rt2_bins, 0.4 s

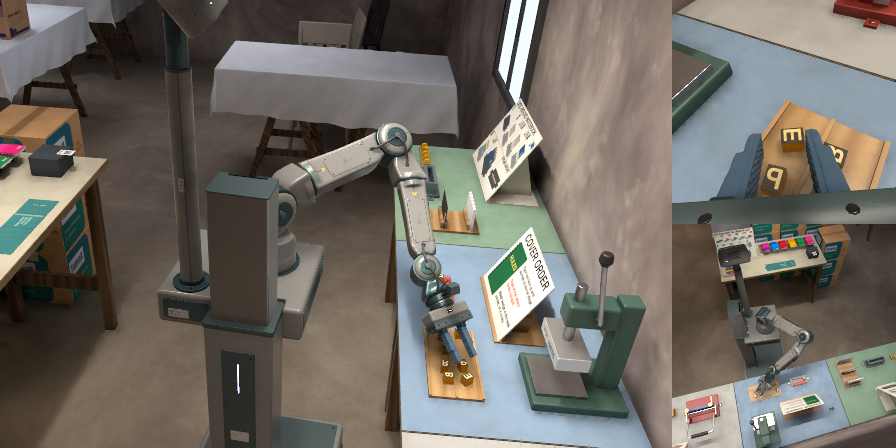R -64 -514 68, -63 -51 -58, -63 78 0, 35. Base. Camera -1305 -347 1107, 86 11 -50, 16 -99 6

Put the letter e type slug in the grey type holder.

0 120 125 125 128 127 130 174 128 128 128
